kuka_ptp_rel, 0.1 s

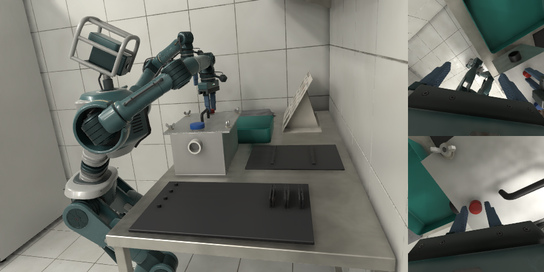R joints 119 -11 -96 64 -60 93 102, 417 129 199, 0 0 -100, -47 -88 0, 38. L joints 158 64 -119 106 -54 114 -108, 327 330 302, 0 0 -100, 49 -87 0, 110. Torso joints 266. Base. Camera 430 -1223 464, -4 96 -27, 99 1 -10

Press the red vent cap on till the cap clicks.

R: PTP_REL {A1 0.10, A2 -0.11, A3 0.06, A4 -0.41, A5 0.08, A6 0.24, A7 -0.21}
L: PTP_REL {A1 -0.06, A2 -0.04, A3 -0.02, A4 -0.07, A5 -0.02, A6 -0.03, A7 -0.05}
